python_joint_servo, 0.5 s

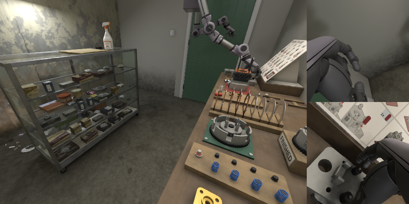R joints 18 4 44 -17 -27 21, 545 -354 858, -1 -12 -99, 98 -19 1, 86, tips 15 -4 125, 25 97 125, 5 97 125, -11 40 66, -27 38 60. L joints -6 15 126 11 -83 9, 430 316 1120, 0 0 -100, -100 0 0, 10, tips 16 -29 108, 22 -64 110, 5 -44 74, -11 -40 66, -27 -38 59. Torso joints 695. Base. Camera 153 -1586 1143, -30 84 -46, 94 34 1
right.servo_j([0.316, 0.077, 0.774, -0.298, -0.474, 0.371])
right.gripper.move(0.086)
right.move_thumb(0.015, -0.004, 0.125)
right.move_index(0.025, 0.097, 0.125)
right.move_middle(0.005, 0.097, 0.125)
right.move_ring(-0.011, 0.040, 0.066)
right.move_little(-0.027, 0.038, 0.060)
left.servo_j([-0.098, 0.253, 2.205, 0.189, -1.447, 0.153])
left.gripper.move(0.010)
left.move_thumb(0.016, -0.029, 0.108)
left.move_index(0.022, -0.064, 0.110)
left.move_middle(0.005, -0.044, 0.074)
left.move_ring(-0.011, -0.040, 0.066)
left.move_little(-0.027, -0.038, 0.059)
torso.move(0.695)
base.move(0.000, 0.000, 0.000)

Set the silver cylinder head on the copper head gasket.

right.servo_j([0.345, 0.076, 0.682, -0.340, -0.413, 0.416])
right.move_index(0.025, 0.098, 0.125)
right.move_middle(0.005, 0.098, 0.125)
right.move_ring(-0.012, 0.040, 0.065)
left.move_thumb(0.015, -0.028, 0.108)
left.move_index(0.023, -0.063, 0.109)
